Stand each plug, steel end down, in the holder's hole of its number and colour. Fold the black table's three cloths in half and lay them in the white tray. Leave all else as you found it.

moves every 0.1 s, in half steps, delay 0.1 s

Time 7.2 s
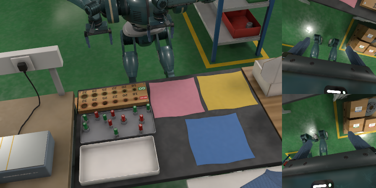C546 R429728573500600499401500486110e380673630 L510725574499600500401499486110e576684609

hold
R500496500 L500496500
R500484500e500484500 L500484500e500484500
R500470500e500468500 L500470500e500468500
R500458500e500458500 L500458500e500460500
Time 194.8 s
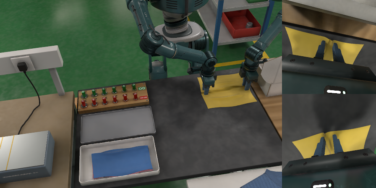C546 R564771514500600501491499600024e498681507 L617771518500600499510499400024e663670557

R499506501500500500495 L500504503501500499495
hold
hold
hold
R499504501501500501494 L501506501501500501494
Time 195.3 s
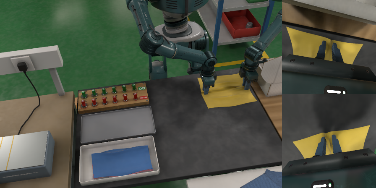C546 R564771514501600500491500600019e498681507 L617771518500600499510499400019e663670556

hold
hold
hold
R499504501500500500496 L503506500500500500495
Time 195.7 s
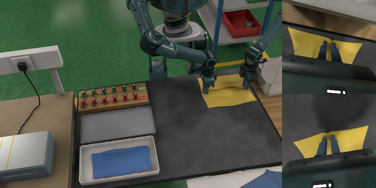C546 R564771514500600500491500600014e498681507 L617771519500600500510500400014e663670557

hold
hold
hold
R499504501501500501496 L501506499499500499497
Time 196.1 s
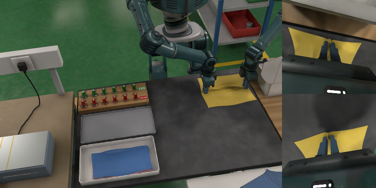C546 R564771514500600500491500600010e498681507 L617771519499600500509500400010e663670557

hold
hold
hold
hold
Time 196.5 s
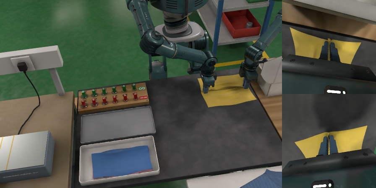C546 R564771514500600500491500600006e498681507 L617771519500600499509499400008e663670557

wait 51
L503504500
R499500499 L503502500
R499496499 L501498499
R499490501500500500490 L501492499
R499488501 L503490500
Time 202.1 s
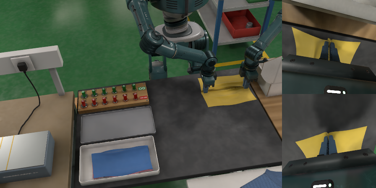C546 R564770514500600501491499600003e498681506 L617770519500600499509499400006e663670557

R499486499 L503488500
R499486499 L500486500
R500486500 L500486500
R500486500 L500486500
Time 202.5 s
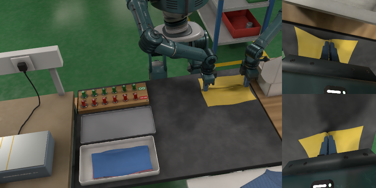C546 R564767514500600501491499600002e497679506 L617767519500600499509499400004e664669558

R500488500 L501488499501500499495
R500492500 L501492499
R500496500 L500494500
R500498500
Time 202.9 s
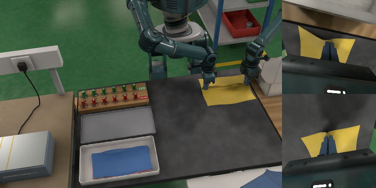C546 R564765514500600501491499600002e497678505 L617765519500600500509500400003e664667559

hold
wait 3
R500496500 L500498500
R499492499 L500492500
R499486499 L500486500
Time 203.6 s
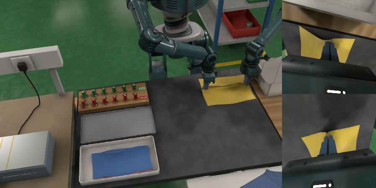C546 R564764514500600501491499600002e497677505 L617764519500600500509500400003e664667559

R500480500 L501480501
R500472500 L503472500
R500466500 L501466499e506480508
R497464500 L500464500
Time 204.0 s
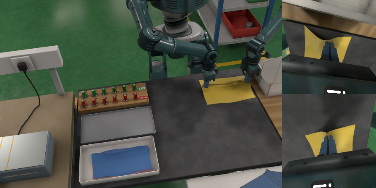C546 R564760514500600500491500600002e496675504 L617760519500600500509500400003e666665561

R499464499 L500464500
R500462500 L500462500
R500462500 L500462500
R499464499 L500464500
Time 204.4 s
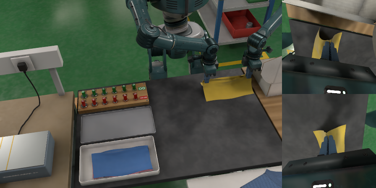C546 R564751514500600501491500600002e495670503 L617751519500600500509500400003e667662563

R496464499 L499464499
R493466499 L494466497
R489466498 L489468498
R477472498 L480472498
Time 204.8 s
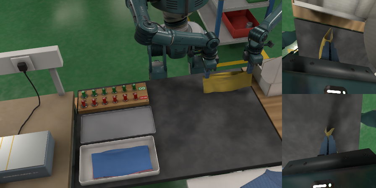C546 R563743514501600500491500600002e493665503 L616743518500600500509499400003e668659565

R469476495 L472476495
R462478494 L463478493
R456482492 L457480493e482484461
R453482492 L454482493e479488458
